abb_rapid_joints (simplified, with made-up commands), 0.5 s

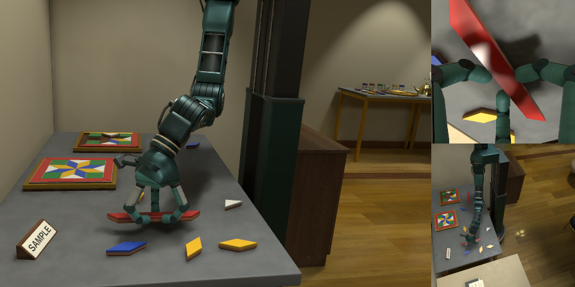R joints -66 20 80 -27 -69 -137, 310 408 26, 0 0 -100, -90 -43 0, 30, tips 0 -23 135, 21 12 135, -19 11 134. Torso joints 722. Base. Camera 420 1167 419, -28 -92 -27, -96 27 7
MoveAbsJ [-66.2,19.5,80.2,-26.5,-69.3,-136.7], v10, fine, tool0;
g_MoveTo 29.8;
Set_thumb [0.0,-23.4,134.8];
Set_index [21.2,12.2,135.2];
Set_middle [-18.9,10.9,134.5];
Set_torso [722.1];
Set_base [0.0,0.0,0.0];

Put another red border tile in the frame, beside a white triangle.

MoveAbsJ [-59.8,8.3,99.0,-31.2,-81.5,-129.6], v300, fine, tool0;
g_MoveTo 14.8;
Set_thumb [0.0,-20.6,132.9];
Set_index [14.2,8.2,131.2];
Set_middle [-14.1,8.0,131.5];
